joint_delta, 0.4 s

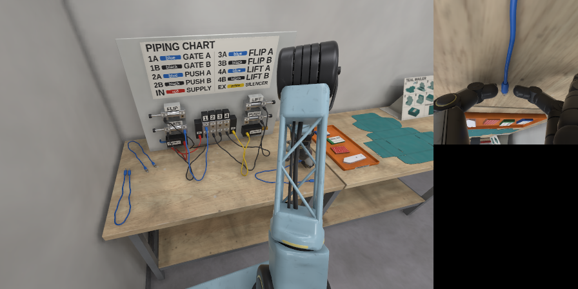R joints 19 36 -22 111 -4 12 -42, 603 -476 14, 18 -41 -90, 97 22 9, 26, tips 0 -26 158, 30 124 158, 0 24 160, -30 125 157. Torso joints 468. Base. Head -16 40. Camera 22 180 749, 74 -21 -64, -28 -96 0

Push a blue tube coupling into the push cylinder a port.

R495505495502499494504501t500500500i500501499m500500500r500500501 B500500500
